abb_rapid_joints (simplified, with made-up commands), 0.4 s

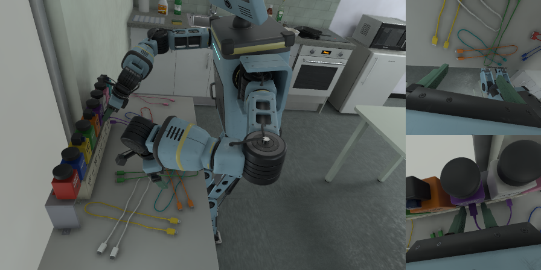R joints 97 2 -99 77 -124 74 -97, 560 55 163, 50 0 -86, 0 -100 0, 34. L joints 94 82 -89 109 -70 93 -153, 318 401 203, -32 -28 -90, 5 -96 28, 110. Torso joints 496. Base. Camera 329 965 798, -17 -77 -62, -99 11 13
T_ROB_R: MoveAbsJ [96.9,1.5,-99.0,76.9,-124.4,74.1,-96.7], v10, fine, tool0;
T_ROB_R: g_MoveTo 34.0;
T_ROB_L: MoveAbsJ [94.4,81.6,-88.9,109.3,-69.9,92.8,-152.8], v10, fine, tool0;
T_ROB_L: g_MoveTo 110.0;
Set_torso [495.9];
Set_base [0.0,0.0,0.0];

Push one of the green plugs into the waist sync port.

T_ROB_R: MoveAbsJ [99.0,3.6,-96.7,84.4,-119.5,79.5,-94.5], v150, fine, tool0;
T_ROB_L: MoveAbsJ [93.7,81.1,-89.0,111.0,-72.6,89.2,-150.6], v40, fine, tool0;
T_ROB_L: g_MoveTo 70.0;
Set_base [0.1,0.1,0.0];
